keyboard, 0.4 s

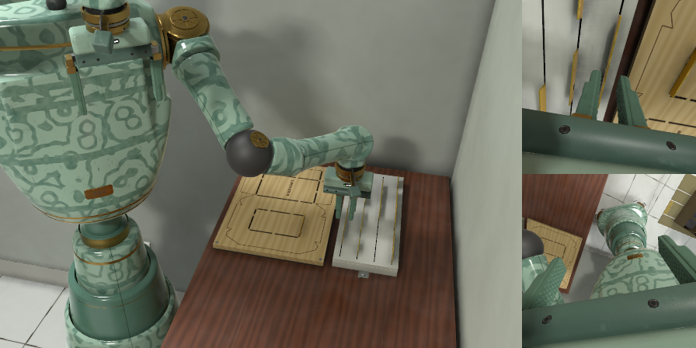R -226 447 810, 0 100 0, -93 0 -37, 110. L 205 913 1075, 0 100 0, -97 0 23, 20. Base. Camera 961, 0 59 80, 100 0 0

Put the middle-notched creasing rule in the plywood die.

L> d4 f17
